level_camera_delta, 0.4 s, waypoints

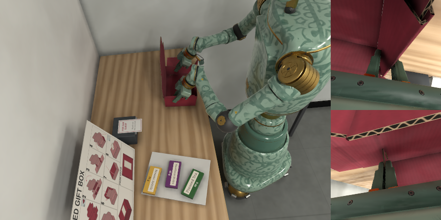R -21 1052 1144, -57 82 2, -2 1 -100, 2. L -33 1044 912, -54 84 2, -2 1 -100, 22. Base. Camera 1099, -6 78 62, 100 8 0

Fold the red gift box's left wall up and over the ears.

R501502497500498500498 L501500502500501499493 B500500500
